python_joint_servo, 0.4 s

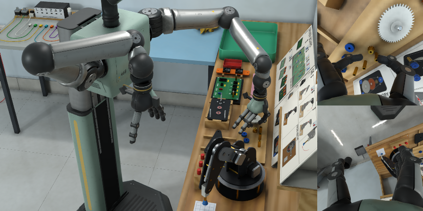R joints 159 51 -131 125 -84 40 61, 400 -295 396, 1 0 -100, 0 100 0, 126, tips 0 -75 145, 23 74 147, 0 74 147, -23 74 147. L joints 89 48 -112 84 -65 5 8, 555 330 40, -1 -6 -100, 49 87 -6, 31, tips 0 25 128, 23 -103 129, 0 -24 131, -23 -102 129. Torso joints 736. Camera 1134 -1301 1353, -46 68 -57, 84 54 -4
right.servo_j([2.771, 0.893, -2.288, 2.181, -1.462, 0.705, 1.061])
right.gripper.move(0.126)
right.move_thumb(0.000, -0.075, 0.145)
right.move_index(0.023, 0.074, 0.147)
right.move_middle(0.000, 0.074, 0.147)
right.move_ring(-0.023, 0.074, 0.147)
left.servo_j([1.549, 0.829, -1.957, 1.468, -1.140, 0.080, 0.140])
left.gripper.move(0.031)
left.move_thumb(0.000, 0.025, 0.128)
left.move_index(0.023, -0.103, 0.129)
left.move_middle(0.000, -0.024, 0.131)
left.move_ring(-0.023, -0.102, 0.129)
torso.move(0.736)

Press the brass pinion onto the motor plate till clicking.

left.servo_j([1.518, 0.813, -1.963, 1.449, -1.115, 0.058, 0.139])
left.move_thumb(0.000, 0.025, 0.129)
left.move_index(0.023, -0.103, 0.128)
left.move_middle(0.000, -0.024, 0.130)
